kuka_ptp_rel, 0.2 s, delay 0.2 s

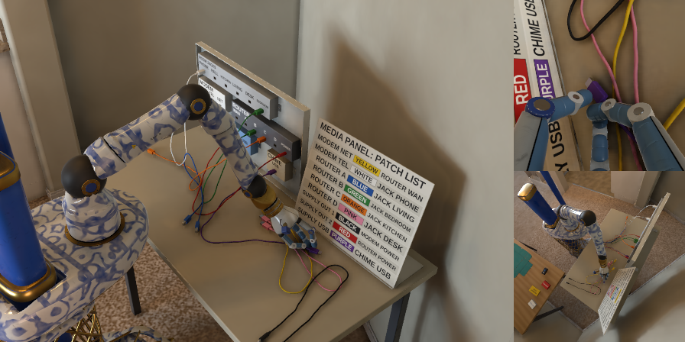R joints 19 62 -15 99 -120 22 -14, 510 -402 796, 22 -67 -71, -22 68 -70, 8, tips 0 -18 147, -6 -4 134, -9 6 146. Torso joints 571. Base. Camera -569 -1078 2030, 62 50 -60, 63 -78 0

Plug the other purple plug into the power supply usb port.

PTP_REL {A1 0.02, A2 -0.08, A3 -0.01, A4 0.05, A5 -0.03, A6 -0.03, A7 -0.01}
GRIP(23.8)
SET_index({index_x 8.1, index_y 4.1, index_z 2.8})
SET_middle({middle_x -5.1, middle_y 3.6, middle_z 0.0})
